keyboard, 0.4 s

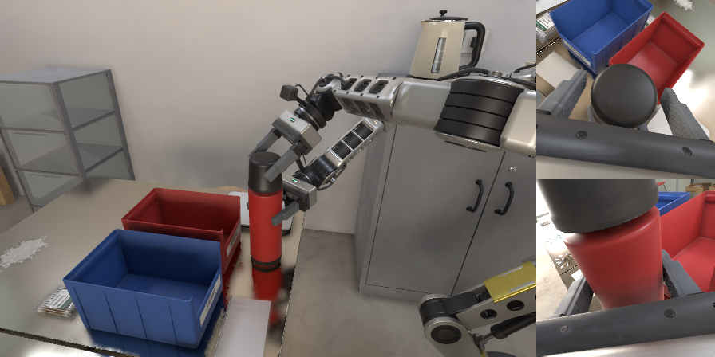R -10 389 588, -72 17 -68, -69 -1 73, 72. L -12 273 591, -71 66 -26, -35 -1 94, 90. Camera 523, 0 46 89, 100 0 0

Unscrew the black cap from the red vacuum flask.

R> x9 L> d1 f2 w2 k1 e20
